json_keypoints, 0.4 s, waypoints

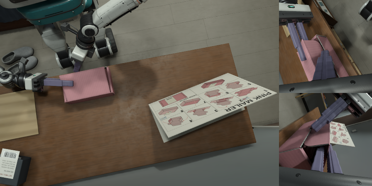R 442 -18 104, 32 94 -11, 43 -4 90, 9. L 387 19 94, 25 -49 -83, -76 43 -48, 0. Camera 705 211 997, -15 5 -99, 29 96 0
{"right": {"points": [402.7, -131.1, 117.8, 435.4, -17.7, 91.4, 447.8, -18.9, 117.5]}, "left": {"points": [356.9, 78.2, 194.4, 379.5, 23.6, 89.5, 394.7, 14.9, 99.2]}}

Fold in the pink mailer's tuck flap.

{"right": {"points": [399.4, -130.0, 111.3, 433.6, -16.7, 89.3, 441.6, -17.3, 107.8]}, "left": {"points": [350.2, 90.7, 227.5, 373.6, 36.0, 122.8, 388.8, 27.4, 132.6]}}
